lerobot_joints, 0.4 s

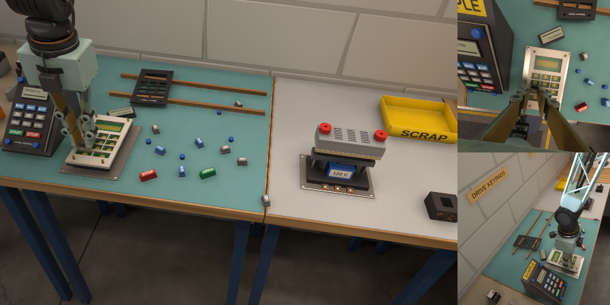R joints 6 29 133 0 17 -6, 569 -57 64, 0 0 -100, 0 -100 0, 21. Torso joints 146. Camera -35 -448 669, 71 5 -70, 13 -99 6
{"j1.pos": 6.0, "j2.pos": 29.4, "j3.pos": 133.2, "j4.pos": 0.0, "j5.pos": 17.2, "j6.pos": -6.1, "grip.pos": 12, "t1.pos": 145.7}

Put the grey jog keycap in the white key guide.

{"j1.pos": 6.0, "j2.pos": 29.4, "j3.pos": 133.3, "j4.pos": 0.2, "j5.pos": 17.0, "j6.pos": -6.3, "grip.pos": 18, "t1.pos": 145.7}
